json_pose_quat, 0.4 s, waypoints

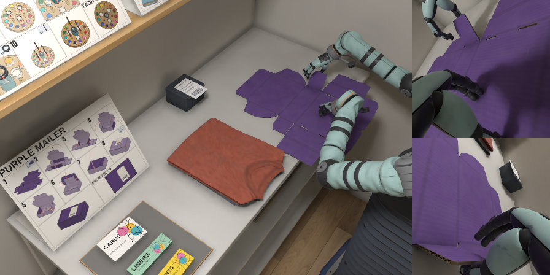R 658 -242 56, 22 -8 -97, 52 85 5, 35, tips 13 16 104, 17 63 105, 4 63 105. L 476 -96 14, 0 0 -100, -89 45 0, 65, tips 12 -3 105, 18 -80 106, 3 -81 104. Base. Camera -23 1058 1140, 49 -48 -72, -70 -71 0
{"right": {"position": [0.658, -0.242, 0.056], "rotation": [0.119, 0.271, 0.955, -0.008], "gripper": 0.035, "thumb": [0.013, 0.016, 0.104], "index": [0.017, 0.063, 0.105], "middle": [0.004, 0.063, 0.105]}, "left": {"position": [0.476, -0.096, 0.014], "rotation": [0.001, -0.523, 0.852, -0.001], "gripper": 0.065, "thumb": [0.012, -0.003, 0.105], "index": [0.018, -0.080, 0.106], "middle": [0.003, -0.081, 0.104]}, "base": [0.000, 0.000, 0.000]}

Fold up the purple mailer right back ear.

{"right": {"position": [0.647, -0.189, 0.052], "rotation": [0.103, 0.226, 0.968, -0.027], "gripper": 0.032, "thumb": [0.016, 0.019, 0.104]}, "left": {"position": [0.475, -0.095, 0.007], "rotation": [0.001, -0.519, 0.855, 0.000], "gripper": 0.068, "thumb": [0.012, 0.001, 0.105], "index": [0.017, -0.080, 0.106], "middle": [0.004, -0.080, 0.105]}}
